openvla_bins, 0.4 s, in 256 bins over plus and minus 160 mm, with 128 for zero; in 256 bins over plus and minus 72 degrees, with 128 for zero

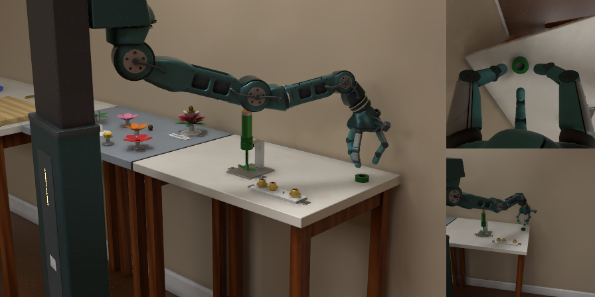R 409 33 2015, 1 96 27, -100 1 2, 54, tips 0 -36 152, 31 18 153, -31 18 152. Base. Camera 663, -1 -96 -28

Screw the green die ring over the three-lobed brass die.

128 147 133 128 128 128 94 128 128 128 128 128 128 128 128 128 128 128 128
